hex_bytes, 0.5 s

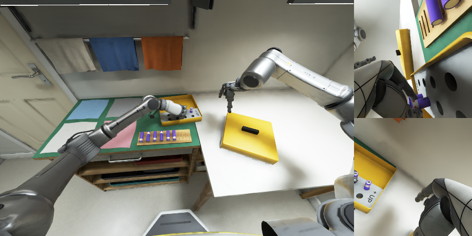R 247 387 492, 0 100 0, -6 0 100, 74, tips 9 -10 133, 17 112 134, 7 47 80, -11 44 71. L 41 499 559, 51 52 69, -81 2 59, 7, tips 16 -33 134, 17 -65 136, 7 -48 70, -11 -46 63. Base. Head -4 45. Camera 564, 0 71 70, 100 0 0

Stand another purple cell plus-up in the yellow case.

8008008008008008004A7800800800800800800800800800800800800800800800800800800E387FD82E8028007CD802800800800800800800800800800800800
